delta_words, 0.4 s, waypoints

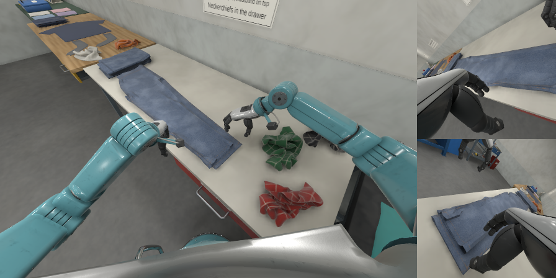R 116 449 390, 0 100 0, -91 0 42, 63, tips 15 8 124, 21 86 125, 4 86 125. L -155 423 306, -1 100 3, 16 4 -99, 64, tips 15 -8 124, 21 -86 125, 4 -86 125. Base. Head -8 52. Camera 1389, 0 79 62, 100 0 0

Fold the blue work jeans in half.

R left 4 down 54 away 2 ccw 2 open 13t500493500i500506500m500506500 L right 139 down 66 away 7 tipnear 2 ccw 6 open 12t500506500i500494500m500494500 B500500500
